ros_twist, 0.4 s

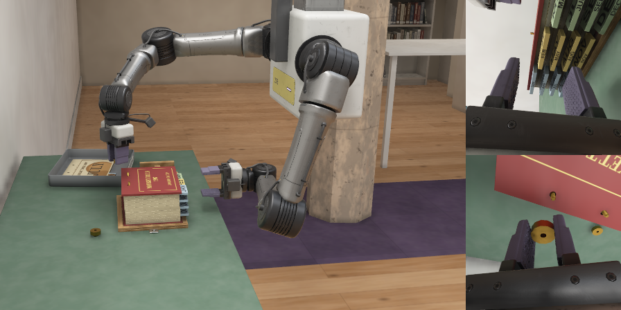R 544 -86 955, 0 0 -100, -47 88 0, 26. L 300 -34 886, 100 -3 -1, -1 0 -100, 54. Base. Camera 607 1696 1519, -21 -93 -30, -98 21 2

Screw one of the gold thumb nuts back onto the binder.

right_twist: {linear: {x: -0.048, y: 0.012, z: -0.001}, angular: {x: 0.00, y: 0.00, z: 0.44}}
right_gripper: {position: 0.000}
left_twist: {linear: {x: 0.000, y: 0.000, z: 0.000}, angular: {x: 0.00, y: 0.00, z: 0.00}}
left_gripper: {position: 0.054}
cmd_vel: {linear: {x: 0.000, y: 0.000}, angular: {z: 0.000}}
